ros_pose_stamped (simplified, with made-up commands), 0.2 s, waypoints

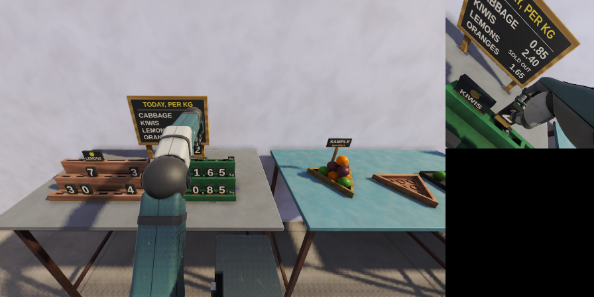R 68 -700 225, -1 -8 -100, 0 -100 8, 7, tips 15 36 124, 24 58 125, 7 58 125. Base. Head -90 28. Camera -60 81 630, 0 -88 -47, -100 0 0
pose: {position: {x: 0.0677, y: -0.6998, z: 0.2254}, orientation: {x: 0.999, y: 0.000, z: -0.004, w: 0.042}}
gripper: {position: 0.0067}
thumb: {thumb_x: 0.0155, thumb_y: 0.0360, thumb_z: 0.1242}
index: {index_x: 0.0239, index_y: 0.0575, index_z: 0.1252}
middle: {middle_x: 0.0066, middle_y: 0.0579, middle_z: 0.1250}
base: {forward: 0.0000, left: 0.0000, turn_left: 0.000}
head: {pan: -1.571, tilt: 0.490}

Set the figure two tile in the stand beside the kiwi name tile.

pose: {position: {x: 0.0677, y: -0.6989, z: 0.2079}, orientation: {x: 0.999, y: 0.001, z: -0.002, w: 0.043}}
gripper: {position: 0.0000}
thumb: {thumb_x: 0.0180, thumb_y: 0.0512, thumb_z: 0.1191}
index: {index_x: 0.0225, index_y: 0.0497, index_z: 0.1223}
middle: {middle_x: 0.0055, middle_y: 0.0520, middle_z: 0.1221}
base: {forward: -0.0001, left: 0.0000, turn_left: 0.000}
